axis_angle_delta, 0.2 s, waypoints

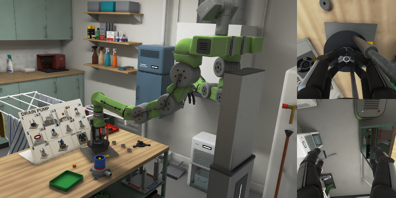R 465 -394 210, 0 0 -100, 0 100 0, 126, tips 18 -74 147, 18 74 147, -18 74 147, -18 -74 147. L 596 307 82, 0 0 -100, -97 25 0, 0, tips 19 6 146, 18 -7 145, -18 -6 146, -18 7 146. Base. Camera -624 1213 759, 65 -71 -26, -73 -68 5

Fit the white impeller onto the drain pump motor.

right position: 0.0 0.0 0.0
left position: 0.0 0.0 -0.2; rotation: 0.25 -0.97 -0.07 0.2; gripper: 0.0; thumb: 0.0 -1.5 -0.8; index: 0.0 2.2 -1.2; middle: 0.0 2.2 -1.3; ring: 0.0 -2.2 -1.2
base: 0.0 0.0 0.0
